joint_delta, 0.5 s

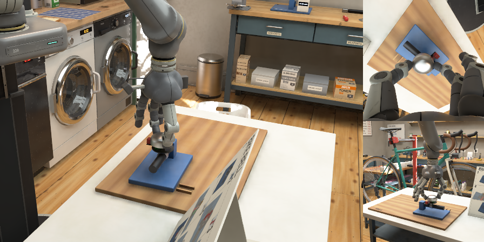R joints 10 44 22 100 -35 48 -139, 619 64 983, 0 0 -100, -87 50 1, 51, tips 0 -39 176, 30 94 176, 0 35 178, -30 94 176. Torso joints 890. Camera 1243 -713 1478, -53 74 -42, 80 60 4

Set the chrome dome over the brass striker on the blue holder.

R497502499500499497504485t500511498i500500500m500483496r500500500
